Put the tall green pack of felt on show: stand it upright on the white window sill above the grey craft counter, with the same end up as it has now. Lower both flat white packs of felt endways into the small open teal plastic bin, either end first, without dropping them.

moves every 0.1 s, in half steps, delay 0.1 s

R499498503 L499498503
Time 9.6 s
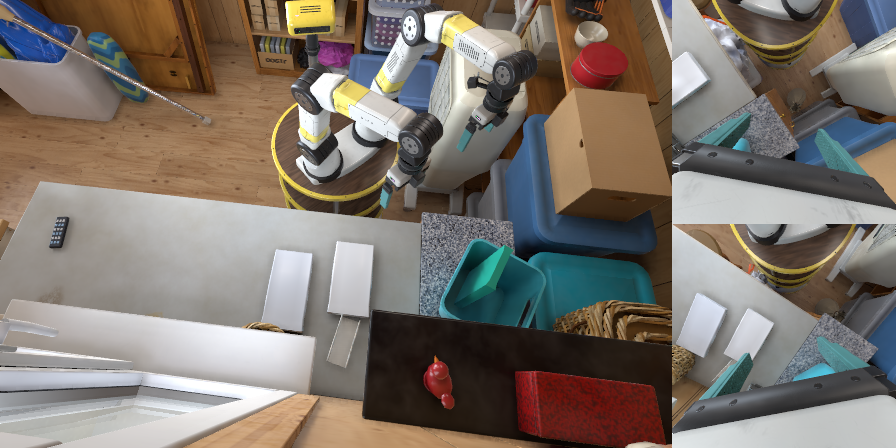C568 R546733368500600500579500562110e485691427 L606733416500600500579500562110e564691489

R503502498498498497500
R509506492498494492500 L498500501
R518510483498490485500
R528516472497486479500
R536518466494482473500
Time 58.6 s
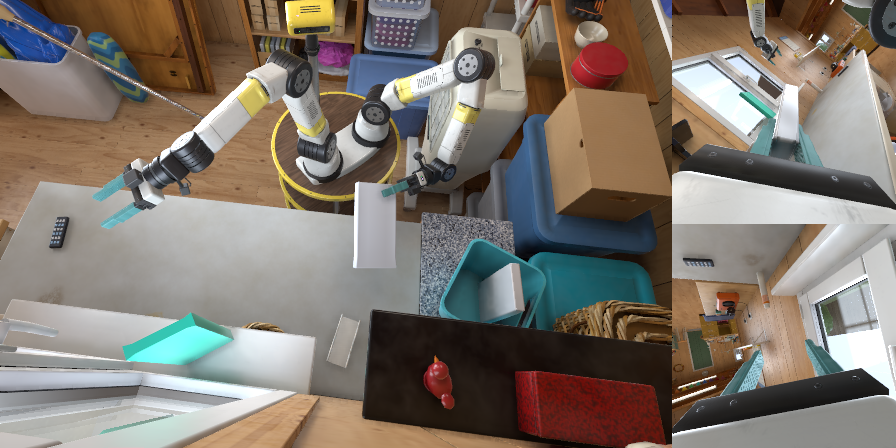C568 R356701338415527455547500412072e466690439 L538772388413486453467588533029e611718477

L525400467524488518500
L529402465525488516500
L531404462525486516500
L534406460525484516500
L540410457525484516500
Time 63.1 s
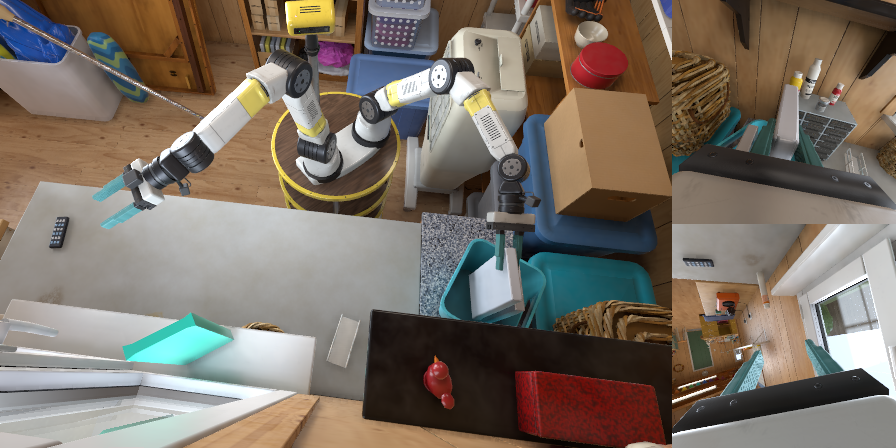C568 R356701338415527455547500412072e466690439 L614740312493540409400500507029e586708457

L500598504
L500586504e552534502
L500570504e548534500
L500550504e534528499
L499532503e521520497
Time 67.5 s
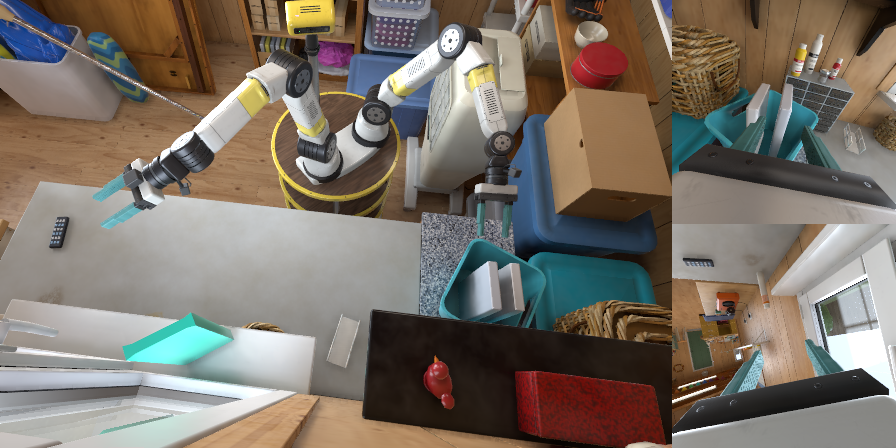C568 R356701338415527455547500412072e466690439 L617753343493540409400500507061e596704487

done
